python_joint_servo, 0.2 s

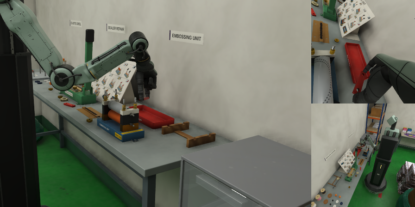R joints -58 27 96 27 -107 -63, 304 517 166, 17 -4 -98, -63 76 -15, 51, tips 19 9 149, 19 103 151, 8 54 76, -14 52 67. Torso joints 688. Base. Camera 1542 -279 534, -79 55 -26, 56 83 3
arm.servo_j([-1.015, 0.472, 1.679, 0.464, -1.861, -1.094])
arm.gripper.move(0.051)
arm.move_thumb(0.019, 0.009, 0.149)
arm.move_index(0.019, 0.103, 0.151)
arm.move_middle(0.008, 0.054, 0.076)
arm.move_ring(-0.014, 0.052, 0.067)
torso.move(0.688)
base.move(0.000, 0.000, 0.000)

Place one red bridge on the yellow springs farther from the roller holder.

arm.servo_j([-1.031, 0.419, 1.831, 0.431, -1.866, -0.914])
arm.gripper.move(0.035)
arm.move_thumb(0.020, 0.018, 0.149)
arm.move_index(0.020, 0.093, 0.151)
arm.move_middle(0.008, 0.053, 0.077)
arm.move_ring(-0.014, 0.051, 0.068)
